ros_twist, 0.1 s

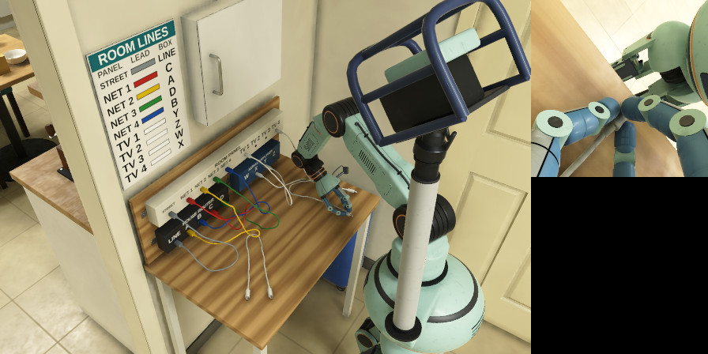R 293 -213 40, -80 5 -60, -22 90 36, 8, tips 0 -9 148, 9 5 147, -11 12 147. Base. Camera -186 913 1200, 46 -61 -64, -80 -60 -1

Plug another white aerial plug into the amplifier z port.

twist: {linear: {x: 0.000, y: 0.000, z: 0.081}, angular: {x: -0.07, y: -0.07, z: -0.09}}
gripper: {position: 0.000}
thumb: {thumb_x: 0.000, thumb_y: 0.000, thumb_z: 0.000}
index: {index_x: 0.000, index_y: 0.000, index_z: 0.000}
middle: {middle_x: 0.000, middle_y: 0.000, middle_z: 0.000}
cmd_vel: {linear: {x: 0.000, y: 0.000}, angular: {z: 0.00}}
